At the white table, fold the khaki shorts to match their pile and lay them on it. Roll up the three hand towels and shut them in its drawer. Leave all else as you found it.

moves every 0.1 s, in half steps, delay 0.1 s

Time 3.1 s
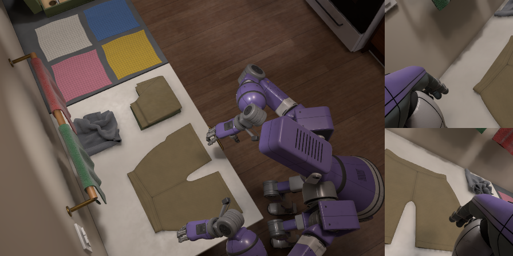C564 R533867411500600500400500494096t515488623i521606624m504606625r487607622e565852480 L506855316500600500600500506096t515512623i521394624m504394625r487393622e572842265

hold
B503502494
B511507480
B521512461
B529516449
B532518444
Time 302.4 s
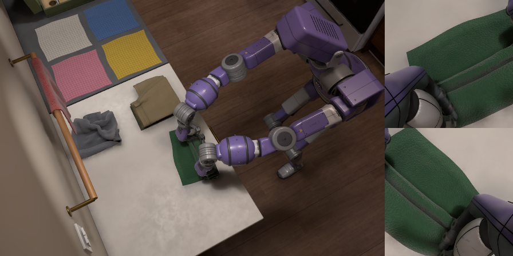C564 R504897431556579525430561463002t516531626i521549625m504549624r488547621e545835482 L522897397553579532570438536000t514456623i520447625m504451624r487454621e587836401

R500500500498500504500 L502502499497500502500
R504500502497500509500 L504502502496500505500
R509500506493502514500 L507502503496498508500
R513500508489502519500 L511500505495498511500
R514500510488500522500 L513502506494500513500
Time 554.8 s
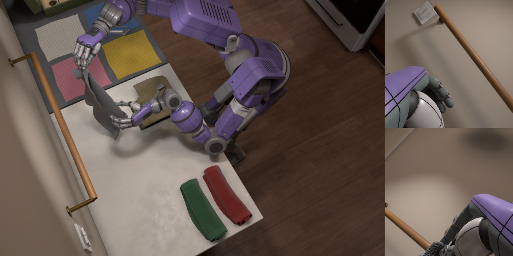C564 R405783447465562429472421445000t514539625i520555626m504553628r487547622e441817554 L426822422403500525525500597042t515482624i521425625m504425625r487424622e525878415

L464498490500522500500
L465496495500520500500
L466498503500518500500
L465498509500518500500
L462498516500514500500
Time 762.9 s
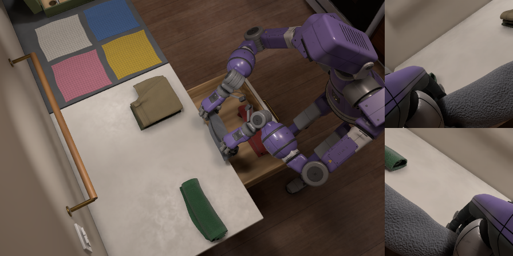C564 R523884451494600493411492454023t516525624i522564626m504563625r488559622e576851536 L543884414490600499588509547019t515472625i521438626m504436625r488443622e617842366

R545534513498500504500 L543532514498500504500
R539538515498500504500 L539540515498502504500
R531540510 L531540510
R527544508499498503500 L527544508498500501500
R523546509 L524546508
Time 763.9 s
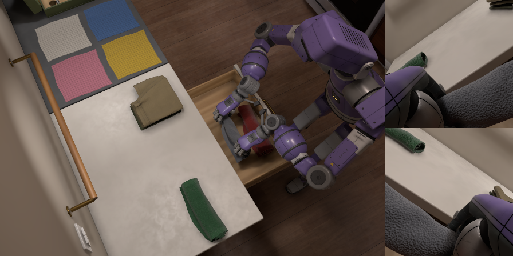C564 R538904455490599490412487454023t516526624i522564626m504563625r488559622e589856543 L557904419486599496588514546019t515472625i521438626m504436626r488443622e625853367

hold
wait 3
R500500500
R503506501 L500506500
R504512502 L503512501502500499500
R505520504502500499500 L507520503
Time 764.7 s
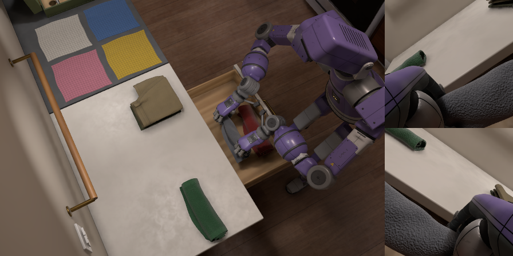C564 R538905455490599491412487454023t516526624i522564626m504563625r488559622e589857543 L557905419487599496588514546019t515472625i521438626m504436626r488443622e626854368

R507526503502500496500 L508526504502500496500
R509530503503500493500 L508530504503500493500
R511530505503500493500 L508530504503500493500
R512530507504500492500 L511530505503500493500e503506505
R512530507504500492500 L513530508504500492500e502504503
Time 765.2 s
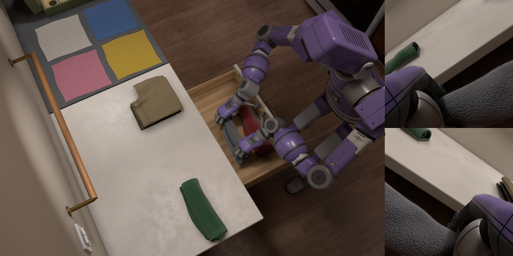C564 R541913457496600493412493454023t516526624i522564626m504563625r488559622e591859542 L560913420492600499588508546019t515472625i521438626m504436626r488443622e628856369

R512530507504500492500 L513530508504500492500e503506505
R514532507506500491500 L514530507506500491500
R516530509506500491500 L514530507506500491500
R516528509505500489500 L516528506505498489500
R516526509507500488500r500499500 L516526509507500488500
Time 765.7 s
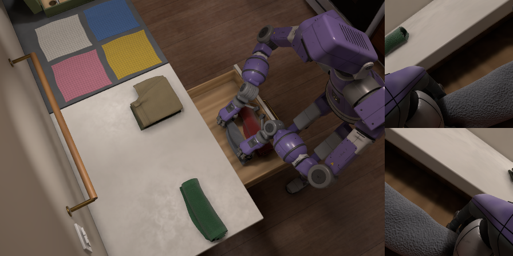C564 R545922459504600498411503454023t516526624i522564626m504563625r488559622e591860541 L564921422500600504588498547019t515472625i521438626m504436625r488443622e629858371

R514524507507500488500 L514524507507500488500
R513520506507500488500e491498497 L513522506507500488500
R513518506506500487500 L513518508507500488500
R510514508506500487500 L512514507507500488500
R512514507507500488500 L511514505507500488500
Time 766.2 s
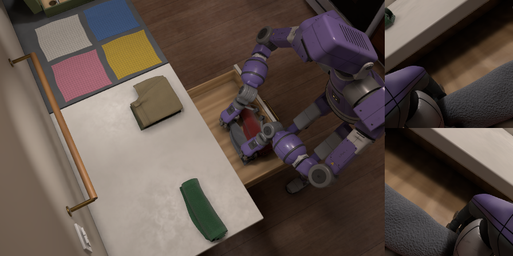C564 R549927461514599503412514454022t516526624i522563625m504563625r488559622e590860540 L567926424510599509588487546019t515472625i521438626m504436625r488443622e630860372

R511510505507500488500 L509512503507500488500
R507506503505500489500 L507506503505500489500
R502504503504500492500 L504504502504500492500e493494500
R502504503504500495500 L501502502502500496500
Rt500504500 L501500502501500497500
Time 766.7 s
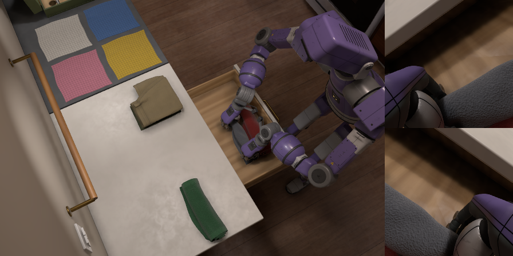C564 R551929462523597508414524455022t516526624i522563625m504563625r488559622e588860538 L570929425519597514586477545019t515472625i521438626m504436625r488443622e629859372

Ri499498500
hold
Rr500498500
hold
R500502500t499497500i500505501m500506501r499506501 L500502500t500505501i500494501m500494501r499492501
Rt499486500i500518501m500518501r500522501 L500504500t500517501i500481501m500482501r499482501
Rt499478500i500526500m500526500r500527500 Lt500524500i500473500m500480501r500470500
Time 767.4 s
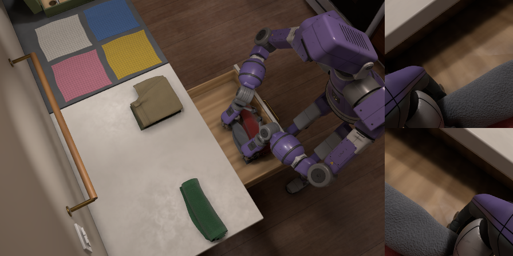C564 R551929462523597508414525455034t515521625i521570627m504570626r487567623e588860538 L570929425520597514586476545032t515477626i521431627m504429626r487435623e629859372

R500502500t500480499i500522499r501520499 Lt500520499i500478499m500480499r501477499
Rt500488499m500512499r501512498
Rt500496499i500504499r500508499 Lt500505499i500495499m500493499r500493499
Rr500505499 Lm500496499
hold
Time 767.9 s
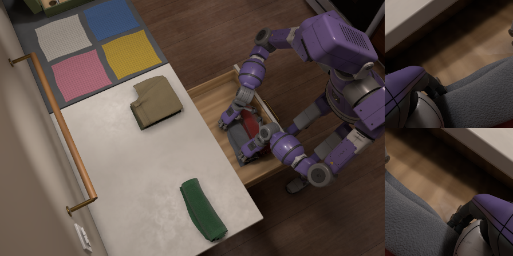C564 R551929462524597508414525455074t515502624i521591626m504592625r488591622e588860538 L570929426520597514586476545073t515497624i521409625m504409625r488409622e629859372

R500498500
L500498500
R500496500
L499496498
R499496498 L499496498m500501500
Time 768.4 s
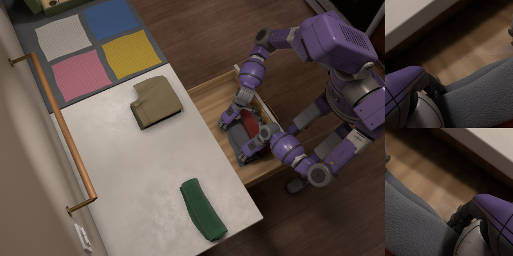C564 R551929462524597508414525455074t515502624i521591625m504592625r488592622e588860538 L570929426520597514586476545074t515498624i521409625m504408625r488409622e629859372

R497496499 L499496498
R499496498 L500496500
R500496500 L500496500
R500494500 L500494500
R498494501 L499494498
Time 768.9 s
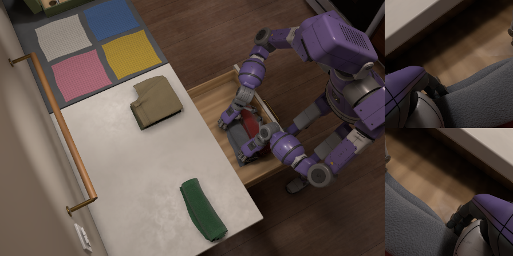C564 R551928462523597508414525455074t515502624i521591625m504592625r488592622e588860538 L570927425520597514586476545074t515498624i521409625m504409625r488409622e629859372

R497494499 L499494498
R499494498 L500494500
R500492500 L498492501
R500488500 L497488499
R497484499 L499484498
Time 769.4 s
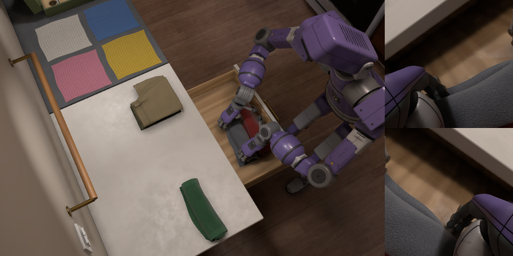C564 R551925462523597508414525455074t515502624i521591625m504592625r488592622e587859539 L569925425520597514586476545074t515498624i521409625m504409625r488409622e628858371

R499480498498500501500 L499480498499500503500
R499474498498500504500 L499474498498500504500
R497470499498500504500 L497468499498500504500
R493466497498500504500 L493466497498500504500
R492462496497500507500 L491462497496500505500e489484491
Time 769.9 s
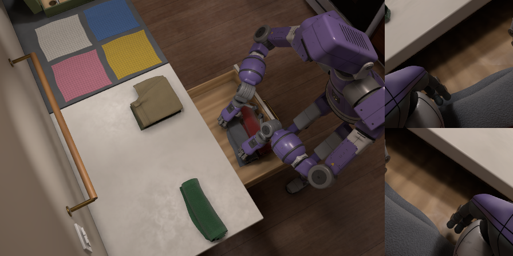C564 R550918461521598507413521455074t515502624i521591625m504592625r488592622e586857540 L568918425517598513587479546074t515498624i521409625m504409625r488409622e628857370

R489462495496500508500 L491462494496500508500e489482491
R489464495496500508500 L489464495496500508500
R488466493497500507500 L489466495497500507500
R488472493497500507500 L489472495497500507500
R491478494 L491480494
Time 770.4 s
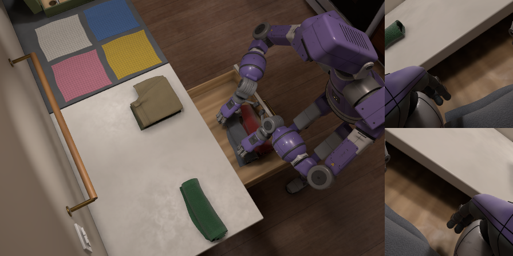C564 R547909460514599504412515454074t515502624i521591625m504592625r488592622e585855542 L566909423511599510588486546074t515498624i521409625m504409625r488409622e626853368

R493486497498500501500 L493486497498500501500
hold
hold
hold
R497486495499500503500t500494500i500505500m500505500r500505500 L497488495499500503500t500505500i500495500m500495500r500494500
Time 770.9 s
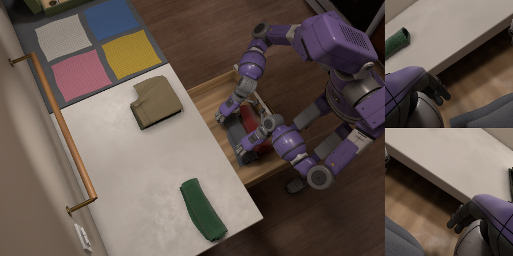C564 R545907459513599503412513454074t515502624i521591625m504592625r488592622e584854542 L564907423509599509588488546074t515498624i521409625m504409625r488409622e625852367

R491472489498500504500t500489500i500511500m500511500r500510500 L491472489498500504500t500511500i500489500m500489501r500489500
R485460481498500504500t500487499m500513500r500513500 L485460481498500504500t500512499m500487500r500487500
R482454476498500504500i500507499 L483452475498500504500i500493499e492472481
R479452468498498504500i500503499 L482454469498500504500i500497499e493470478
R477454462498498504500 L478454464498498504500e497472478
